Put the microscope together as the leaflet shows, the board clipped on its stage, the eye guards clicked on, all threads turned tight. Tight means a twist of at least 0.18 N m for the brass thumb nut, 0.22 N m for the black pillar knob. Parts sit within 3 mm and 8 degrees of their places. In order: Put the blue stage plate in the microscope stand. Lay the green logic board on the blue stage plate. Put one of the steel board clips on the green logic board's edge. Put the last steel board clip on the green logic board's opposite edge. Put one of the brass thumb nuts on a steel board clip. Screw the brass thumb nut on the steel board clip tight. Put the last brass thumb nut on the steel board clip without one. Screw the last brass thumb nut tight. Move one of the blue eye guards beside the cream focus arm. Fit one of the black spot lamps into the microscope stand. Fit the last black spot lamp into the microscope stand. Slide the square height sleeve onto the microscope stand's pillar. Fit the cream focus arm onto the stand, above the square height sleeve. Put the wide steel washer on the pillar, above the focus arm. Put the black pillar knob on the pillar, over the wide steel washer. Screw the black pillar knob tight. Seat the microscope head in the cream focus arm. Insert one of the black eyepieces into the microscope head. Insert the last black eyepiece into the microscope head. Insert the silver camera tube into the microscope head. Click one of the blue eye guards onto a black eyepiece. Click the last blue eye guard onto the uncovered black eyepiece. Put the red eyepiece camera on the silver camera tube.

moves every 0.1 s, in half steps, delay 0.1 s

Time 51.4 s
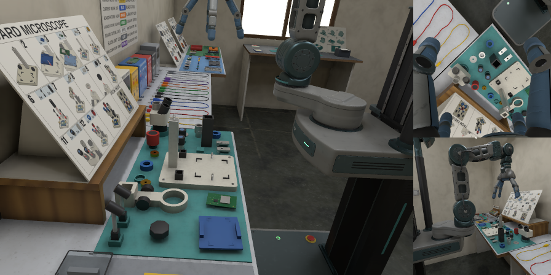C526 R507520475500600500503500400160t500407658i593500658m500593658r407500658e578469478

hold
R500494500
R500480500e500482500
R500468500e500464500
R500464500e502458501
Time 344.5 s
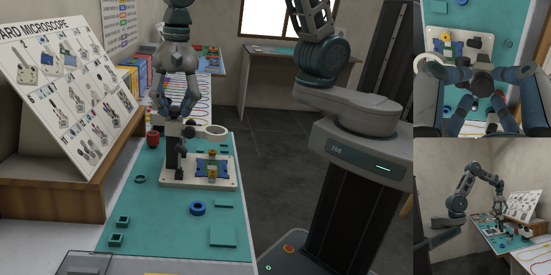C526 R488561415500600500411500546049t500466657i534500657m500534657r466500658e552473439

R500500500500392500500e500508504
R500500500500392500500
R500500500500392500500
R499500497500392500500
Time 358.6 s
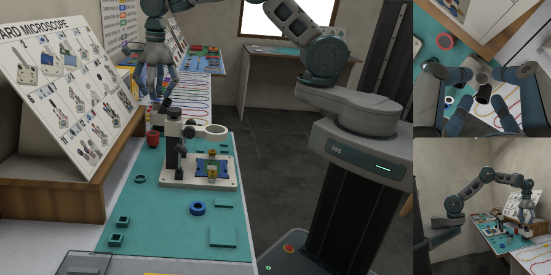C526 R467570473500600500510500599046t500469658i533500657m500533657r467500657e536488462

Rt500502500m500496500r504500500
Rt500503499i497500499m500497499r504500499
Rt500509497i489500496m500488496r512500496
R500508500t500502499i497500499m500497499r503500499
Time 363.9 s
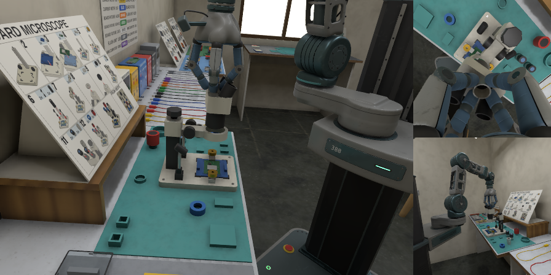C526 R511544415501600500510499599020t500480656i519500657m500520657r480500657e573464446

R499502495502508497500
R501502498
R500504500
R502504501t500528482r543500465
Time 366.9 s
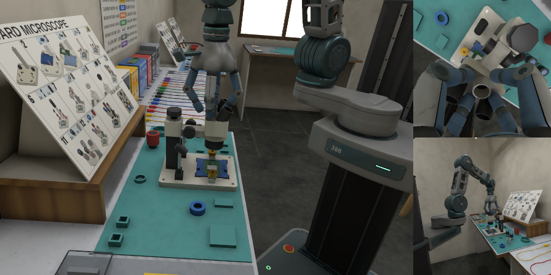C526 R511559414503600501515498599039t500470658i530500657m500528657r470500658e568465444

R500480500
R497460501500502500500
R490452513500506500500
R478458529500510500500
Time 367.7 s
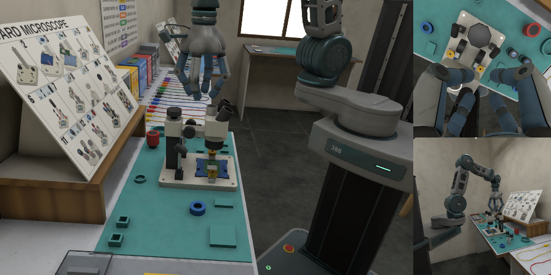C526 R501554429502600501535499594040t500470657i530500657m500529657r470500658e565467448

R454564570501538503500
R457576561501536503500
R466588550500536504500
R475592539500534504500
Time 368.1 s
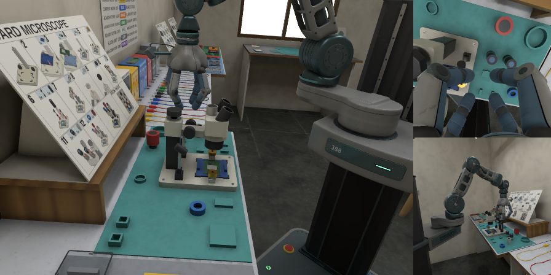C526 R491573443501600500562499579040t500470657i530500657m500529657r470500658e554472451

R486588524501528503500
R494576510501522503500
R496558502501512503500
R500540500501504503500
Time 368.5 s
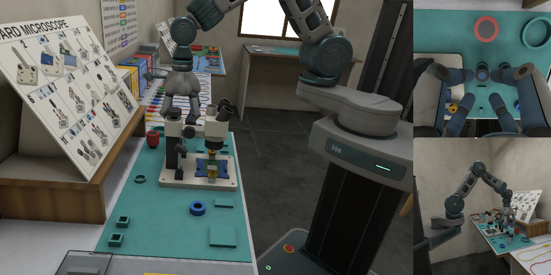C526 R489587446501600500571500570040t500470657i530500657m500529657r470500658e547478451

R501520498e499510502
hold
hold
hold
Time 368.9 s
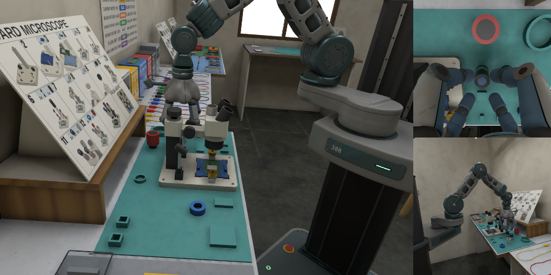C526 R490589446500600500571500570040t500470657i530500657m500529657r470500658e546479452

R500518500
R500534500
R500538500
R500532500
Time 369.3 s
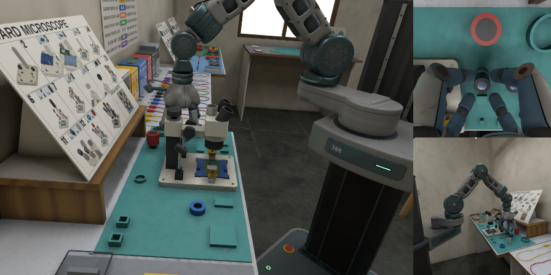C526 R490594446500600500571500570040t500470657i530500657m500529657r470500658e544481451

R500518500
hold
hold
hold
Rt500505500i495500500m500496500r505500500
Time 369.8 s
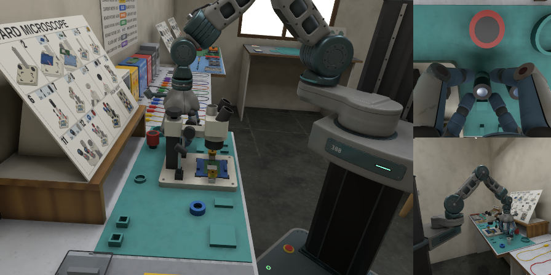C526 R490597446500600500571500570040t500470657i530500657m500529657r470500658e542482451

hold
Rt500505500m500496500r505500500
Rt500505500i495500500m500496500r505500500
Rt500505500i495500500m500496500r505500500
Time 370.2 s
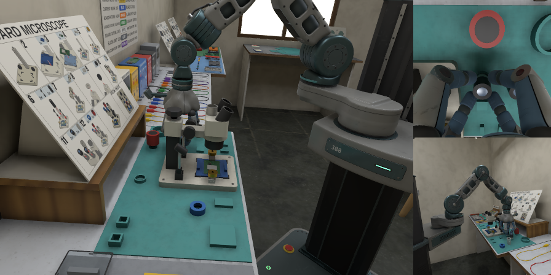C526 R490597446500600500571500570028t500477658i524500657m500524657r477500658e542482451

Rt500505500i495500500m500496500r505500500
Rt500501500i499500500m500499500r502500500
Rt500505497i493500497m500493497r508500496
Rt500510495i486500493m500486493r515500492
Rt500513494i482500491m500481491r519500490
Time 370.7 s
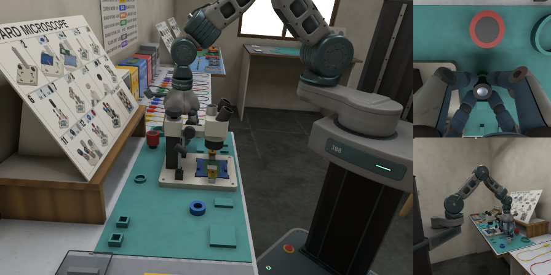C526 R490597446500600500571500570025t500479657i522500658m500523657r478500658e542482451

R500494500m500482491
R500484500t500511494i483500491
R500468500
R501454498
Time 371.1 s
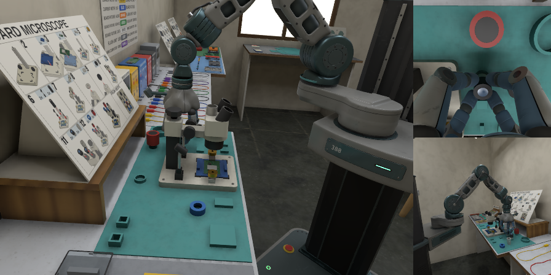C526 R490593446500600500571500570023t500480657i521500657m500522657r479500657e544481451

R501434498501494503500
R502412501500480507500
R504398500500468512500
R508394498503462515500
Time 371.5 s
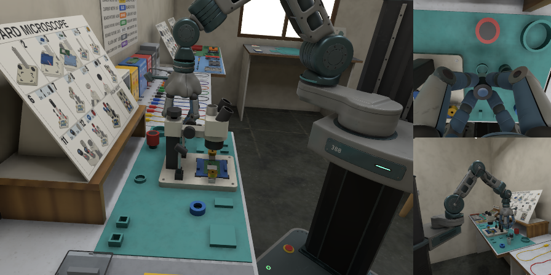C526 R490576446494600500562504579023t500480656i521500657m500522657r479500657e555473452

R516398489504458516500e586464511
R530402480506456517500
R546410473508454518500
R561422464508454518500
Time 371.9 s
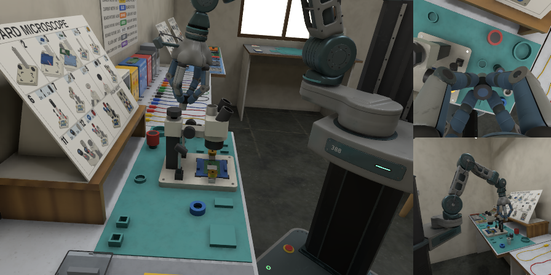C526 R494557443482598500537506593023t500480656i521500657m500522657r479500657e575465454

R575438456510456518500
R584454452513458517500
R587466447514458515500
R586472444514460515500
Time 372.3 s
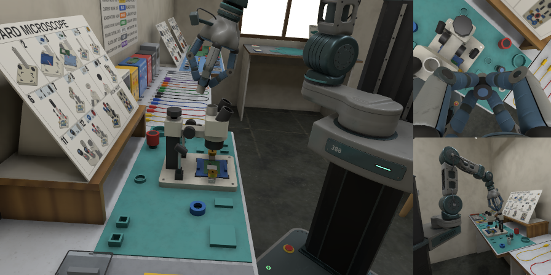C526 R510545433468595500504501600023t500480656i521500657m500522657r479500657e596462460

R579484449514466515500
R567498453512472512500e513506540
R542512464510480506500
R515524479505488503500t500510496i483501492m500482491r518501491
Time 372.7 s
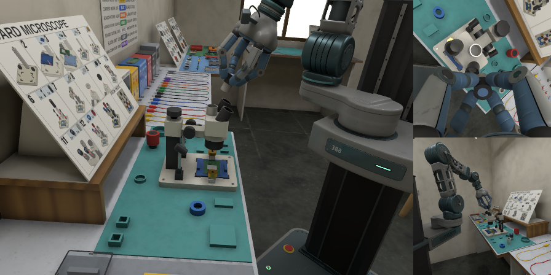C526 R525542423458591500481491598023t500480656i521500657m500522657r479500657e602463469

R498524492
R497512498
hold
hold
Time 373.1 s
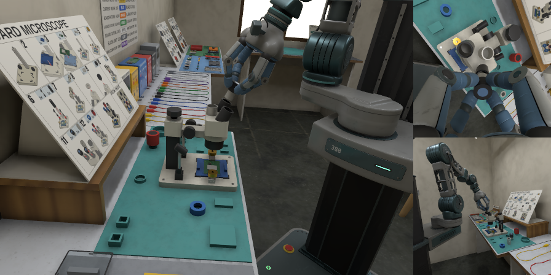C526 R526546421457590500478489597023t500480657i521500657m500522657r479500657e601463468

hold
R497504501503500499500
R496508500
R496508500502502501500
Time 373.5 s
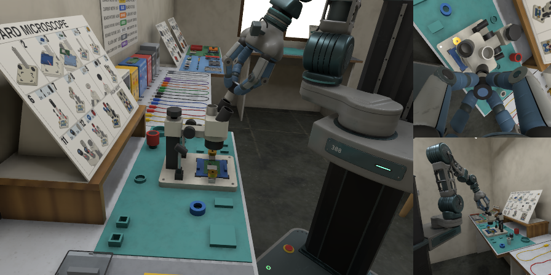C526 R525547421458591501478488597023t500480657i521500657m500522657r479500657e600463467

R497506501
R498506499
R497506498
R498504499
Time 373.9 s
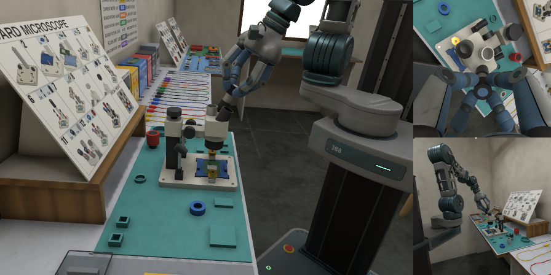C526 R524548421457590502479488597023t500480657i521500657m500522657r479500657e599463466

hold
hold
hold
R496510500
R491518499
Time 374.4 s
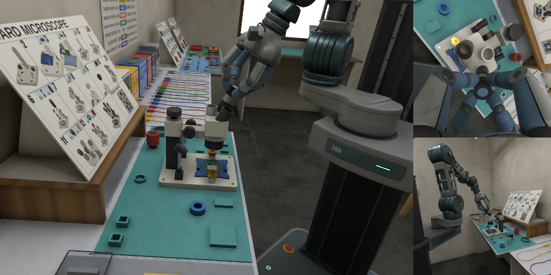C526 R524548421457590502478488597023t500480657i521500657m500522657r479500657e599462465

R488522500
R490518501
R496510500i483501492r518501491
Ri483501492r518501491
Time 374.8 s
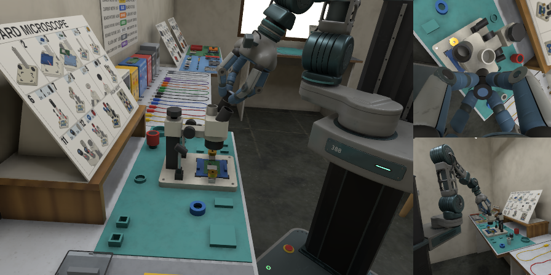C526 R522552421457590502478488597023t500480657i521500657m500522657r479500657e597462463

Ri483501492r518501491
Ri483501492r518501491
Rt500507497i487501494m500486493r514501493
Rt500502499i496500498m500495498r505500498
Rt500499500i501500500m500501500r499500500
Rt500497500i503500500m500503500r497500500
Rt500495500i505500500m500505500r495500500
Rt500492500i507500500m500507500r493500500
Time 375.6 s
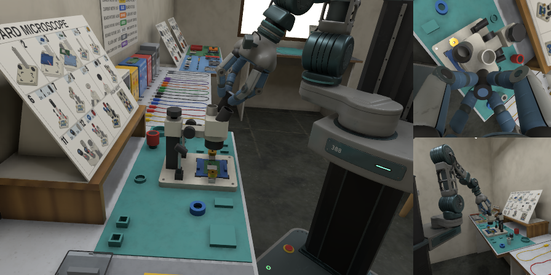C526 R522552421457590502478488597030t500476657i524500657m500526657r476500658e597462463

Rt500494500i505500500m500504500
Rr497500500
hold
hold
R502496501
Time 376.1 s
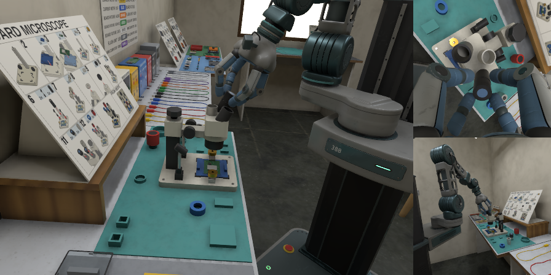C526 R522552421457590502478488597040t500471657i529500657m500530657r471500658e597462463

R509482501
R518464501501498498500
R529442503502492497500
R532436512506486494500
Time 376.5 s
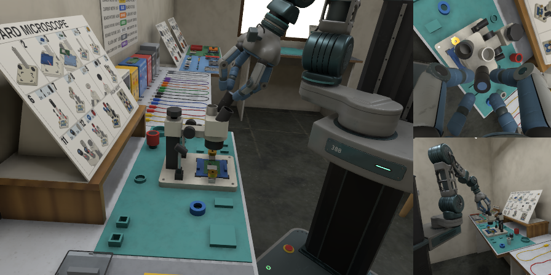C526 R526545422458591501476487596040t500471657i529500657m500530657r471500658e600463468

R517474538511478490500
R497524561514470485500
R477558567513464482500
R464572562513462482500
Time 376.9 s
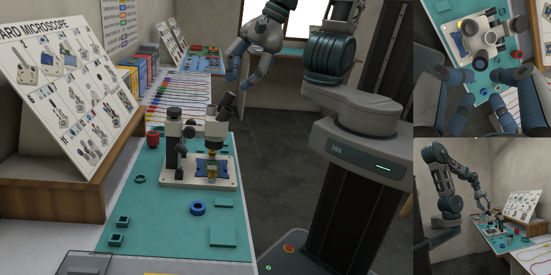C526 R526547432467594501455483588040t500470657i529500657m500530657r471500658e606463467

R453574556511460481500
R444572553510458483500
R436568553508458482500
R431564550507458483500
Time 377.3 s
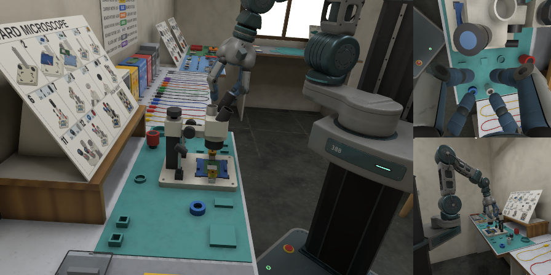C526 R516563444480598501429485569040t500470657i529500657m500530657r471500658e589462458

R424562546507458483500
R424560543505460484500
R425560542504462486500e388548506
R426560540504464486500e397554509
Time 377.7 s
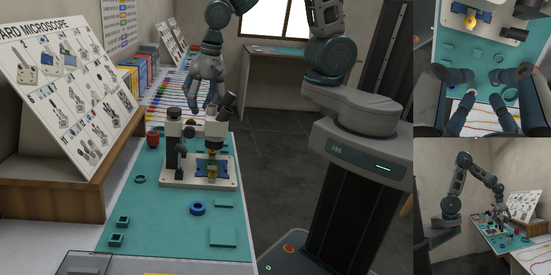C526 R498577455495600499409495541040t500470657i529500657m500530657r471500658e564469457

R438556535502470489500
R451552525502476492500
R471542513502486497500
R489532503
